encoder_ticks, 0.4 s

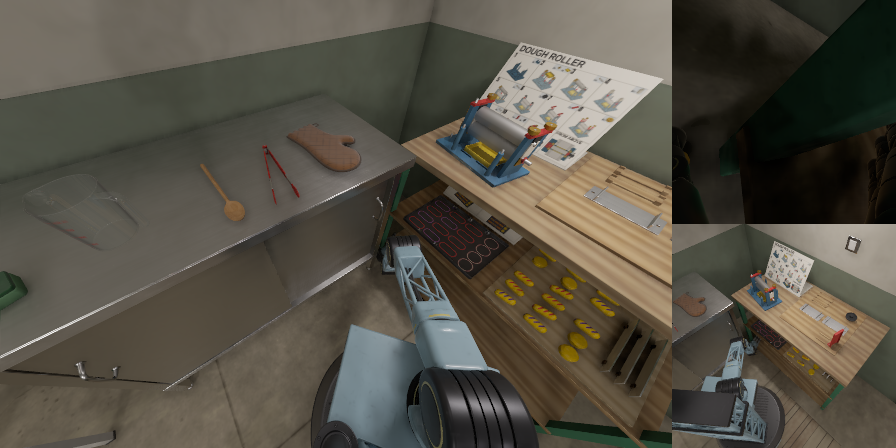R joints -15 110 -7 56 2 -46 59, 900 159 79, 85 17 -50, 46 -71 53, 152, tips 0 -113 163, 30 109 169, 0 109 169, -30 109 168. Torso joints 225. Base. Head 17 52. Camera 23 243 1370, 59 17 -79, 29 -96 1
1881,3297,1971,2684,2072,1528,2724,152,0,-113,163,30,109,169,0,109,169,-30,109,168,225,0,0,2048,2237,2635

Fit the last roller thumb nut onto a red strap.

1889,3290,1967,2715,2059,1502,2730,152,0,-112,164,30,108,169,0,109,169,-30,109,168,225,0,0,2048,2235,2635
